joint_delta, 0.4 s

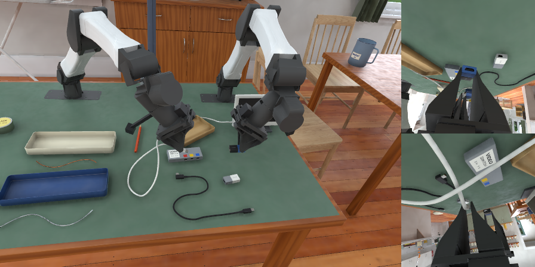R joints 38 47 54 48 63 -32, 461 88 76, 8 64 -76, -98 19 6, 10. L joints -4 31 77 77 58 -96, 450 273 69, -5 -54 -84, 100 -2 -5, 21. Camera 1010 39 558, -78 15 -61, 11 99 9

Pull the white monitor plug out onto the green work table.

R510516481498510504490 L500500500500500500490
